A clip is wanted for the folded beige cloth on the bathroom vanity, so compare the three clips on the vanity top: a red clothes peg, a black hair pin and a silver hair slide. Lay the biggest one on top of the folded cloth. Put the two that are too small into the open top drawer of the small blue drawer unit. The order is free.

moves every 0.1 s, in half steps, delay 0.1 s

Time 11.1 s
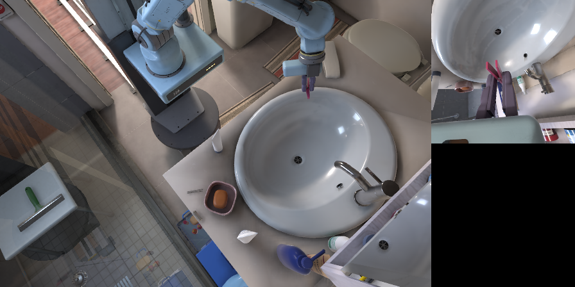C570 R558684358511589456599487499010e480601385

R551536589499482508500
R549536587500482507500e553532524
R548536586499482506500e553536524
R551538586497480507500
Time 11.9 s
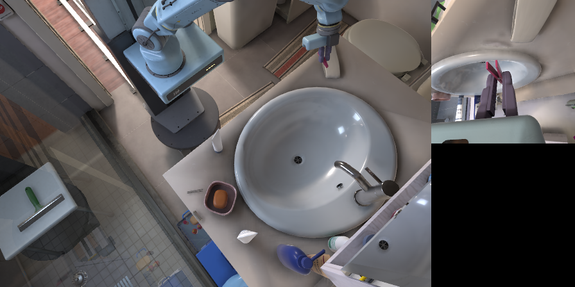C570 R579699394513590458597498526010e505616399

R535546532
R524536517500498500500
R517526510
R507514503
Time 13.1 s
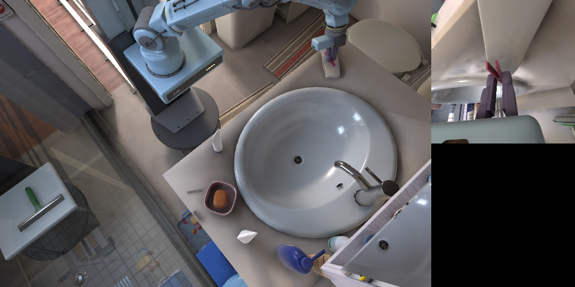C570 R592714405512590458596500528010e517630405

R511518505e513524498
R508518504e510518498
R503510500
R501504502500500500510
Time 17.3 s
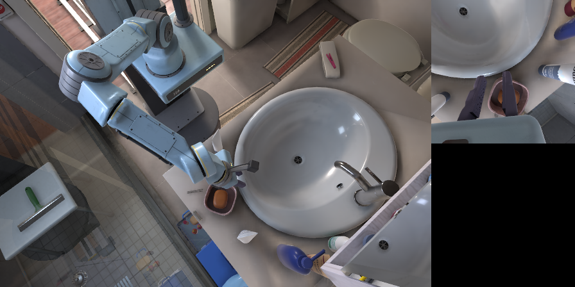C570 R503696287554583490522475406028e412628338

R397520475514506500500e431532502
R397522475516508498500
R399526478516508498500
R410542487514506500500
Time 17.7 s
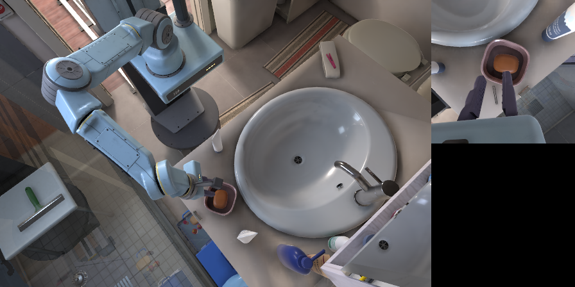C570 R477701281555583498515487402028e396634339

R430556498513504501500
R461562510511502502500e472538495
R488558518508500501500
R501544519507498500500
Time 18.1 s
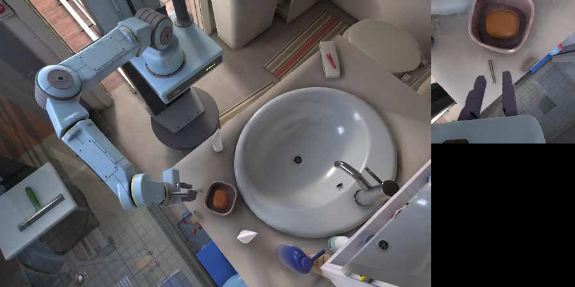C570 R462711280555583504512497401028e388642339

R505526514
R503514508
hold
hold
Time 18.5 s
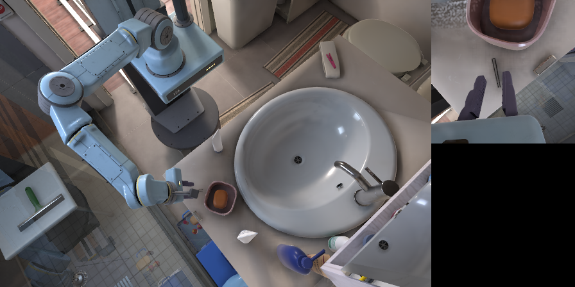C570 R462718283556583507513500401028e387645338

hold
R501502502
R501504504
R500508507500498500500
R499508506
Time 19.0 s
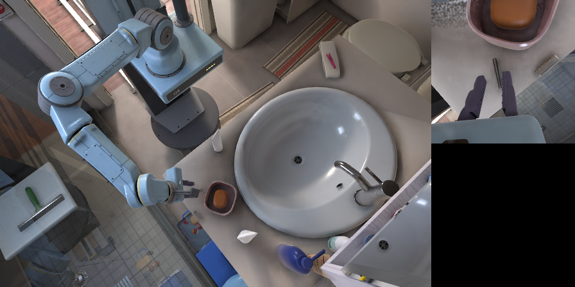C570 R462719284555583507513500401028e387645338

R498510504
R500510503
R500510503
R501510502
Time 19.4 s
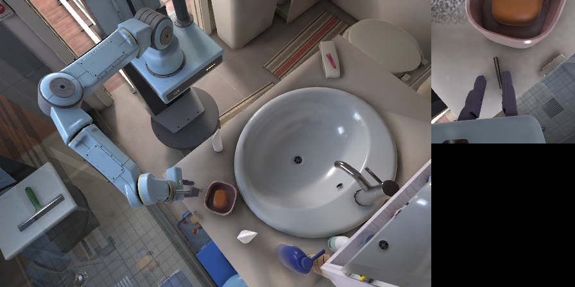C570 R462721285555583507514500401028e386646337

R500508500
R500508500
R500508500
R500500500
hold
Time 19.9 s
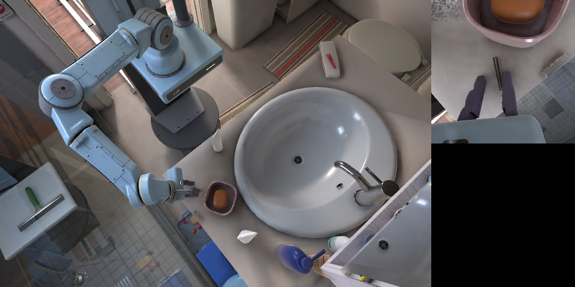C570 R462722285555583507514500401028e386647337

hold
hold
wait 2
R500500500500500500472
hold
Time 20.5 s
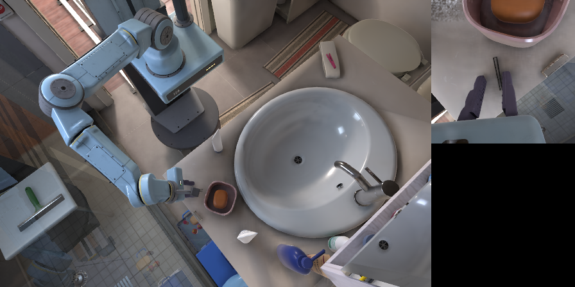C570 R462722285555583508514500401028e386647337

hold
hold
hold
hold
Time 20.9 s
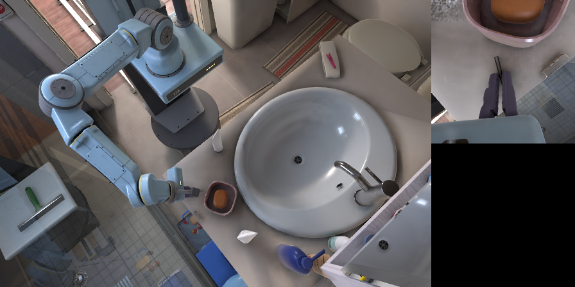C570 R462722285555583508514500401007e386647337

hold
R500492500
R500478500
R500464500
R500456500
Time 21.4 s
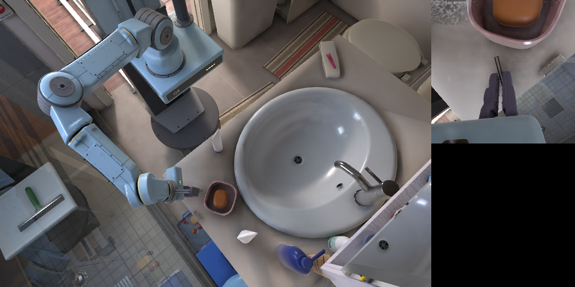C570 R462719285555583508514500401007e387645338

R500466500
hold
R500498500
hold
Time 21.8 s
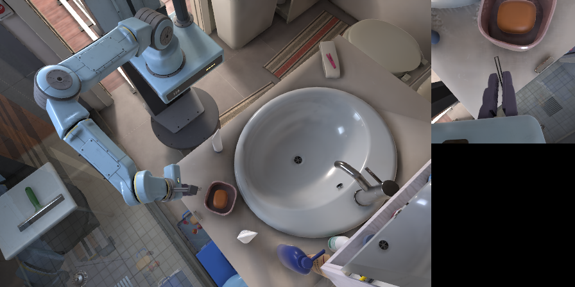C570 R462714285555583508514500401008e387641339

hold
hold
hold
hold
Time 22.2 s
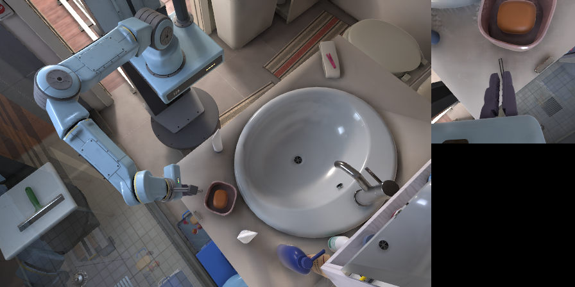C570 R462714285555583508514500401002e387641339

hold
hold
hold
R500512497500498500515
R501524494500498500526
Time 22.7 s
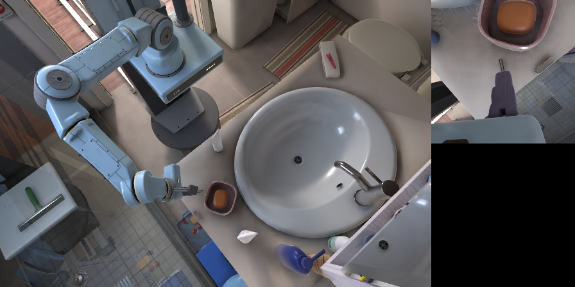C570 R462714285555583508514500401000e387641339

R503528493500498500500
R501520494
R500512497
hold
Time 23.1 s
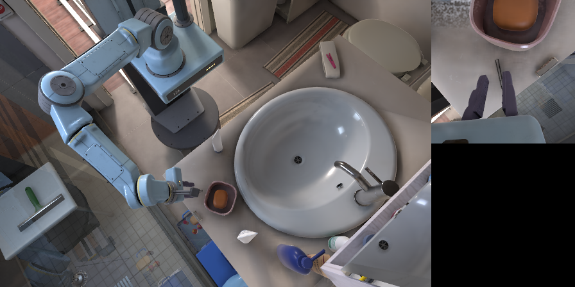C570 R463719284555583508515500401026e388645337

hold
hold
R498500501
R498502501
R498506501500498500500
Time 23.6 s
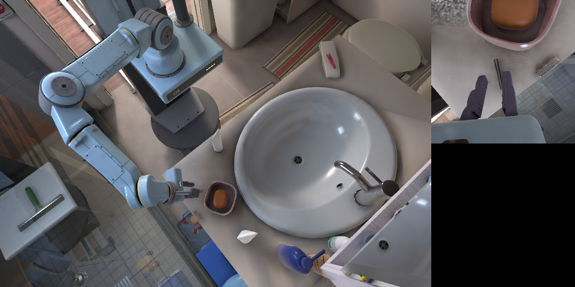C570 R463719284555583508515500401026e388645337

R498508501
R498508501
R500508503
R500508503
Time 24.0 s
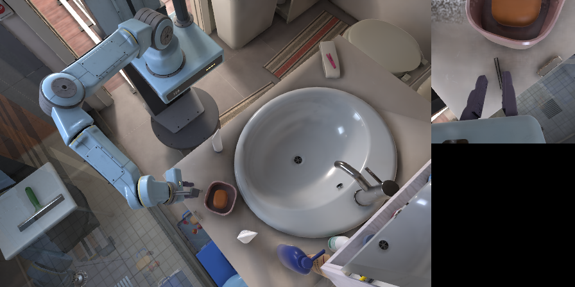C570 R462720284555583509516500401026e388646337

R500506500
R499506498
R500508500
R500508500
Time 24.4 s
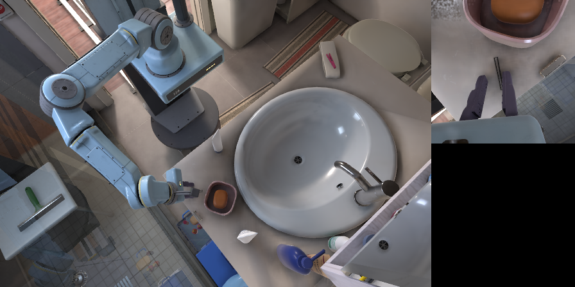C570 R462722284555583509516500401026e387646337

R500500500
hold
hold
hold
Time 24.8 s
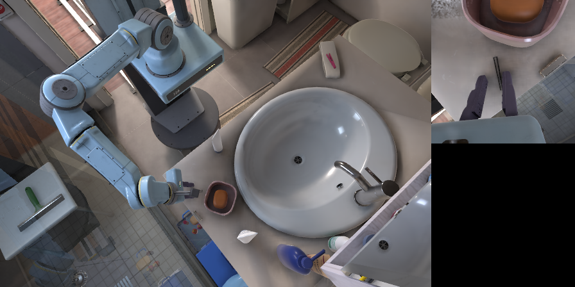C570 R462722284555583509516500401026e387646337

hold
hold
R500500500500500500474
hold
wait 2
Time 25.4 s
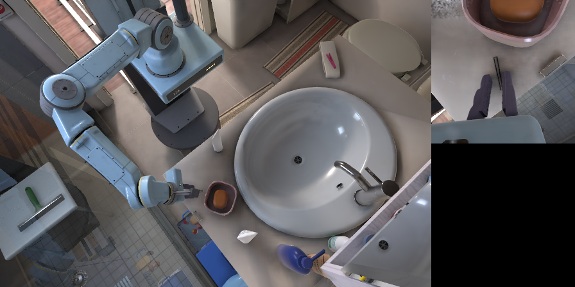C570 R462722284555583509516500401013e388646337

hold
R501492502
R500478500
R500464500
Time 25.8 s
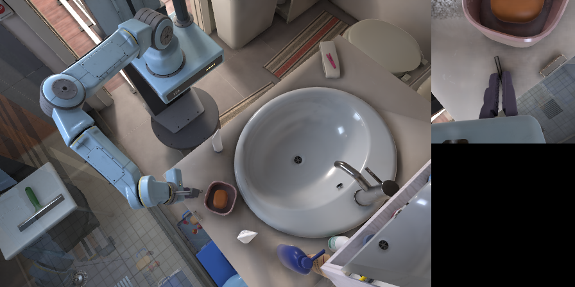C570 R462722284555583509516500401007e388646337

R500456500
R500466500
hold
R500498500
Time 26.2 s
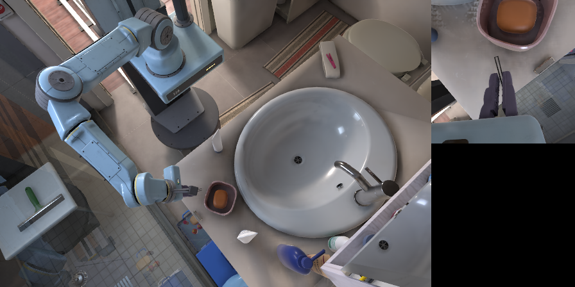C570 R462714284555583509516500401007e388641339

hold
R500500500
R485498493502506503500
R466492487503518508500
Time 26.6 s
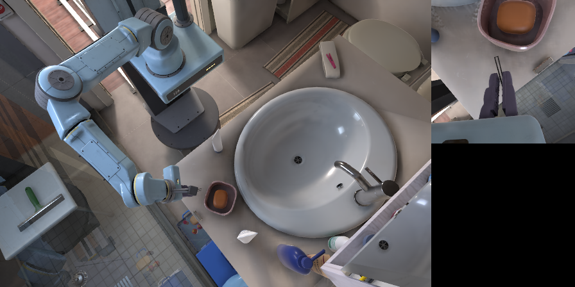C570 R462714284555583509516500401007e388641339

R442496480495522523500e508456519
R422506472486518546500e535436519
R413518463484520550500
R413528456486526539500
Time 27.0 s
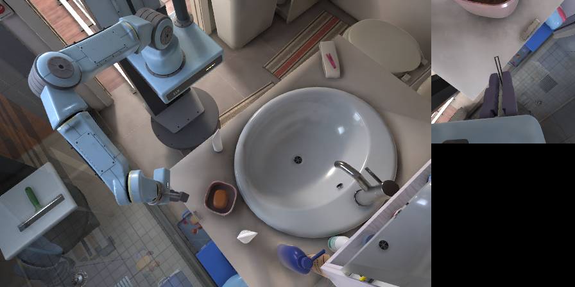C570 R448714279535594497501496400007e391632342

R417544448486534525500
R429560445484538516500e511518485
R452578446483538507500
R479588449482534498500
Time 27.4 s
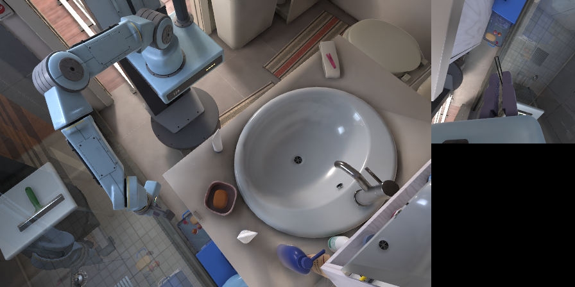C570 R431725268515597480477484404007e396630341

R503594456481528487500
R520596462479520478500
R527586469483516475500
R529570475487512478500
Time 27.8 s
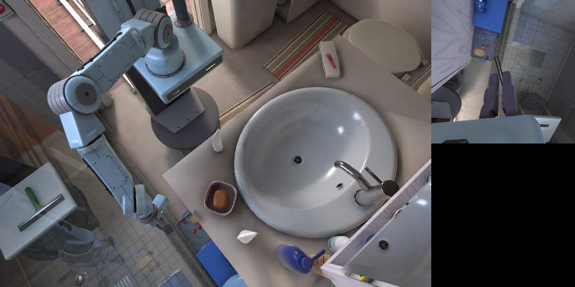C570 R432745259520591464457475413007e399642334

R525552483487508482500
R518540487491506487500
R513522494496504491500
hold
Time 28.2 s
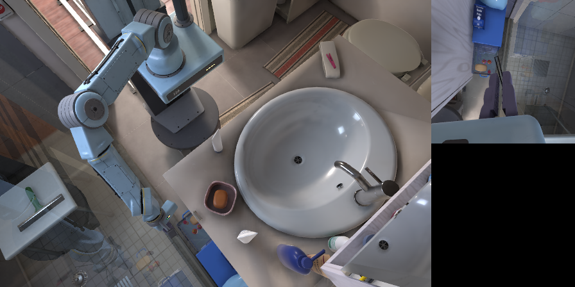C570 R436755255528585456449474418007e399653329

R500500500500500500500
hold
hold
R498504501
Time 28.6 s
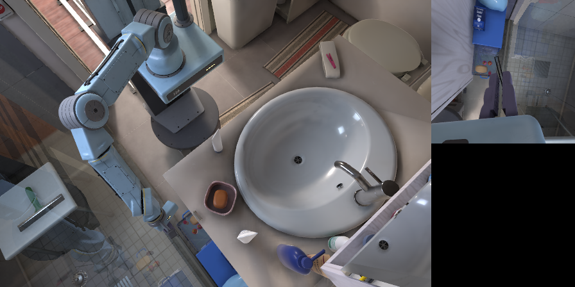C570 R436755255529585456449474418007e399654329

R500512500e496514501
R500522500e496524501
R500532500e498532501
R501540502e500540500
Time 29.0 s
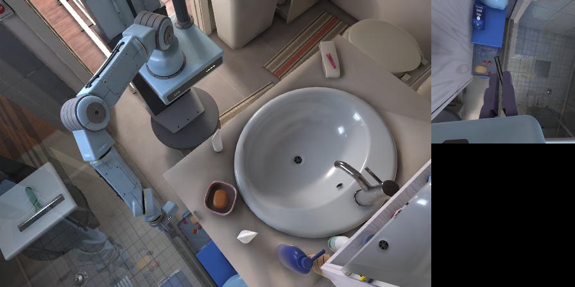C570 R436758255528585456449474418007e399657329

R501548502e500546500
R500552500e502550499
R500550500e502548499
R500546500e500546500
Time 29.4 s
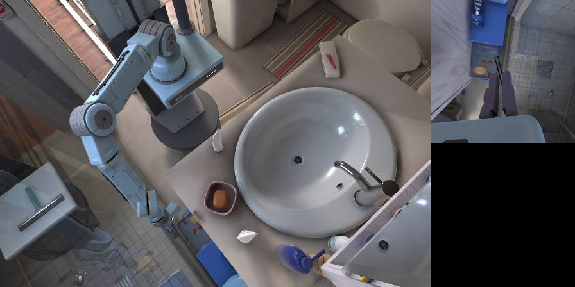C570 R436768255528585456449474418007e399667329

R500544500e500544500
R500542500e500542500
R500542500e500542500
R500544500e500544500
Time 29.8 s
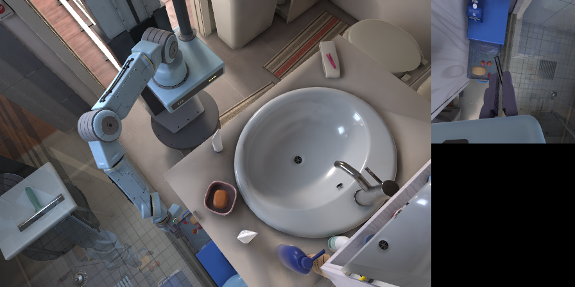C570 R436778255528585456449474418007e399677329

R500544500e500544500
R500544500e500544500
R500542500e500542500
R500538500e500540500
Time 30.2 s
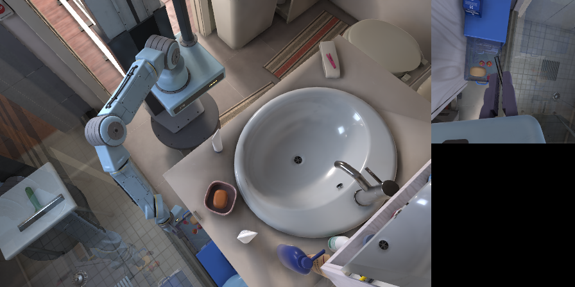C570 R436788255528585456449474418007e399687329

R500542500e500542500
R500542500e500542500
R500542500e500542500
R500540500e500542500
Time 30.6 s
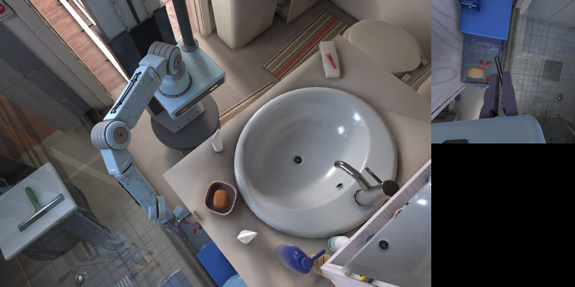C570 R436798255528585456449474418007e399696329

R500542500e500542500
R500540500e500540500
R500540500e500540500
R500532500e498534501
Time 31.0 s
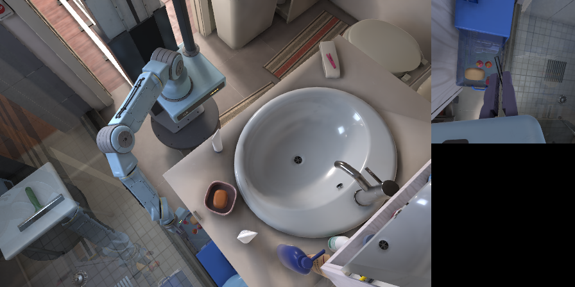C570 R436806255528585456449474418007e399705329

R500524500e498526504
R500512500
hold
hold
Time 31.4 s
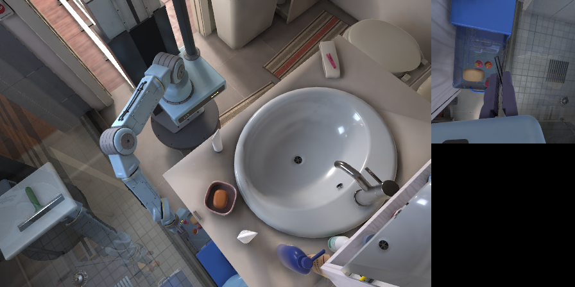C570 R436812255528585456449474418007e399711329

hold
hold
R500502500
R500510500e500512500
R500526500e498526501
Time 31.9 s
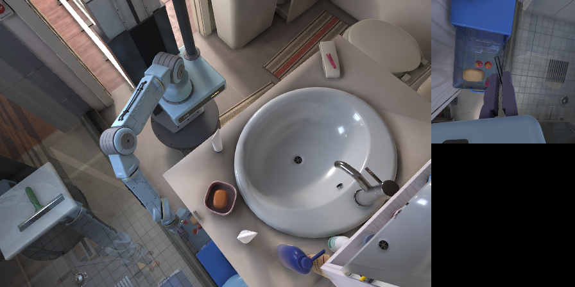C570 R436812255528585456449474418007e399711329

R500540500e500540500
R500544500e500544500
R500542500e500542500
R500528500e500530500
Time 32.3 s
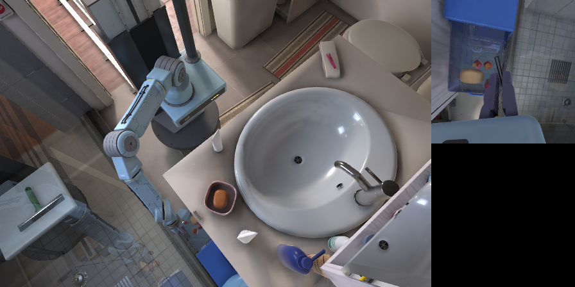C570 R436819255528585456449474418007e399718329

hold
hold
hold
hold
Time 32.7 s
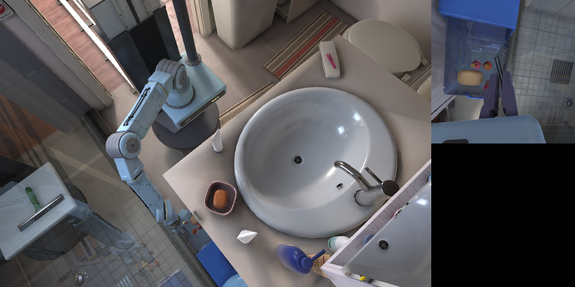C570 R436823255528585456449474418007e398722329

hold
R526508502507498485500
R550514501516500471500
R554524494532512475500
